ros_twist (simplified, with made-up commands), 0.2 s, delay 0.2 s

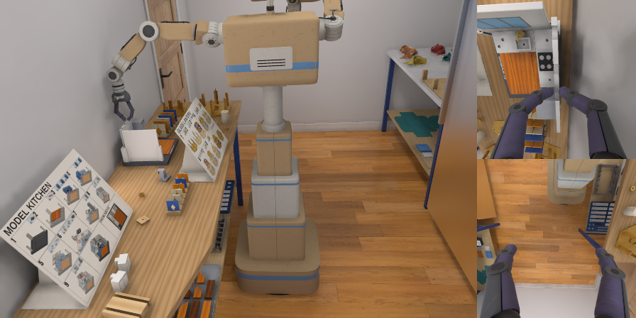R 392 -119 398, 0 0 -100, 0 100 0, 126, tips 0 -74 146, 0 74 147. L -74 759 210, 0 -2 -100, -2 100 -2, 7, tips 0 12 145, 0 -12 146. Base. Camera -1855 -35 959, 87 11 -49, 9 -99 -7

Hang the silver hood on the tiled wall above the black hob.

right_twist: {linear: {x: -0.002, y: 0.000, z: 0.001}, angular: {x: 0.00, y: 0.00, z: 0.00}}
right_gripper: {position: 0.126}
right_thumb: {thumb_x: 0.000, thumb_y: 0.000, thumb_z: 0.000}
right_index: {index_x: 0.000, index_y: 0.000, index_z: 0.000}
left_twist: {linear: {x: -0.110, y: -0.099, z: 0.038}, angular: {x: 0.06, y: 0.02, z: 0.06}}
left_gripper: {position: 0.045}
left_thumb: {thumb_x: 0.000, thumb_y: 0.035, thumb_z: 0.005}
left_index: {index_x: 0.000, index_y: -0.035, index_z: 0.005}
cmd_vel: {linear: {x: 0.000, y: 0.000}, angular: {z: 0.00}}
